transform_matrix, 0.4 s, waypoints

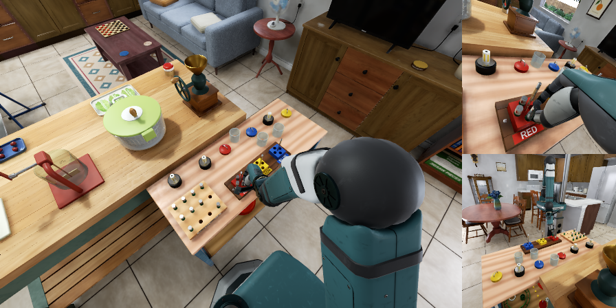R 246 453 83, -19 26 -95, 74 67 4, 2, tips 16 35 125, 16 59 125, 7 44 66. Base. Head 50 57. Camera -15 227 805, 35 42 -84, 77 -64 0
matrix: -0.645 0.741 -0.189 0.246 0.695 0.671 0.259 0.453 0.319 0.036 -0.947 0.083; gripper: 0.002; thumb: 0.016 0.035 0.125; index: 0.016 0.059 0.125; middle: 0.007 0.044 0.066
base: 0.000 0.000 0.000
head: 0.872 0.995

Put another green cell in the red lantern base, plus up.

matrix: -0.644 0.742 -0.186 0.246 0.696 0.669 0.258 0.453 0.316 0.037 -0.948 0.072; gripper: 0.000; thumb: 0.016 0.040 0.123; index: 0.016 0.055 0.124; middle: 0.007 0.044 0.067
